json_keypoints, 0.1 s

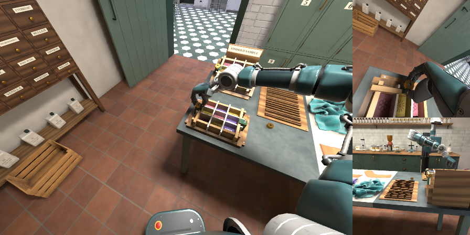R 578 -171 89, -2 0 -100, 78 63 -2, 20, tips 13 29 124, 24 64 126, 6 63 125, -10 43 56, -22 41 51. Base. Camera 130 -12 555, 62 -6 -78, -10 -99 0
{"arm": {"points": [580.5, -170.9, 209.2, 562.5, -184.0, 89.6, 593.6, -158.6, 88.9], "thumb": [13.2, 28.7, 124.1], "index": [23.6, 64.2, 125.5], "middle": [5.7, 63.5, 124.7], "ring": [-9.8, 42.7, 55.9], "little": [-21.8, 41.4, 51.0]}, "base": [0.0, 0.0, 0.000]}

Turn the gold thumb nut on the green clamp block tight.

{"arm": {"points": [579.1, -170.2, 206.6, 564.8, -175.9, 86.9, 587.9, -165.9, 86.4], "thumb": [19.3, 52.7, 116.0], "index": [21.6, 51.3, 121.5], "middle": [5.5, 52.9, 120.1], "ring": [-9.9, 42.8, 55.8], "little": [-21.2, 41.0, 51.8]}}
